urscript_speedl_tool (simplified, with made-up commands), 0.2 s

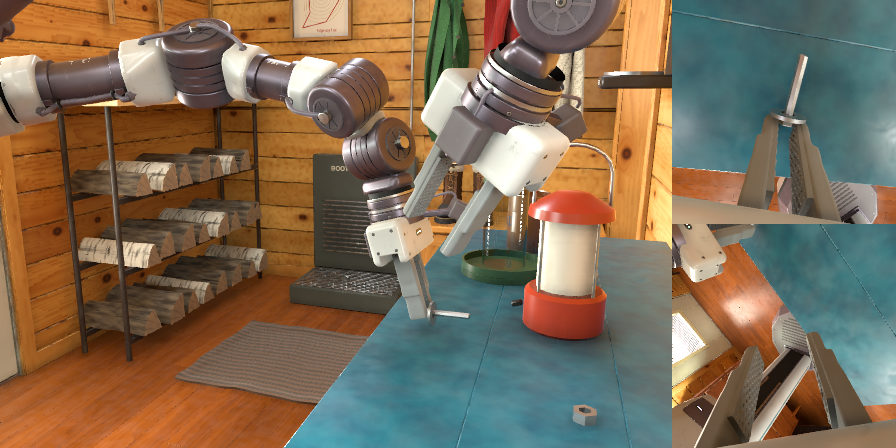R 87 128 539, -34 85 41, 57 53 -63, 42. L 112 292 737, 26 96 -12, -44 0 -90, 13. Camera 1052, 0 22 98, 100 1 0

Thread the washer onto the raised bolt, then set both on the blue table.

right: speedl(in_tool([0.000, 0.000, 0.000, 0.00, 0.00, 0.00]), a=5)
right: rq_move(151)
left: speedl(in_tool([-0.010, -0.004, 0.029, 0.00, 0.00, 0.00]), a=5)
left: rq_move(254)
